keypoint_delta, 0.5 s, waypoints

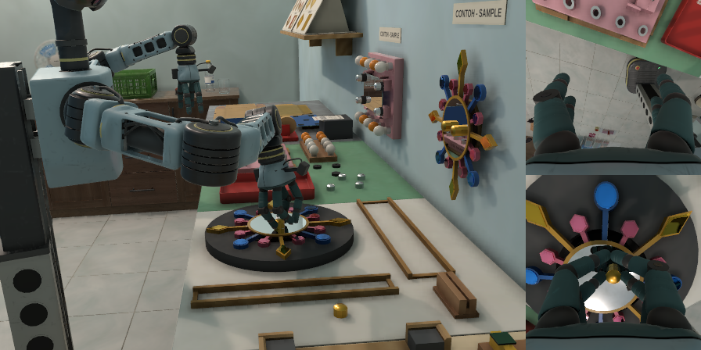R 31 430 1068, 18 98 -13, -61 0 -79, 0, tips 19 -11 128, 19 4 126, -19 17 131, -19 -17 131. L -243 261 1649, 0 100 0, 34 0 -94, 112, tips 19 66 131, 19 -66 131, -19 -66 131, -19 66 131. Base. Camera 488, -1 29 96, 100 4 0

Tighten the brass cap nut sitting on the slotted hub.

R511500504452500458430500506t500497501i500506503m500492497r500508497 L500500499 B500500500
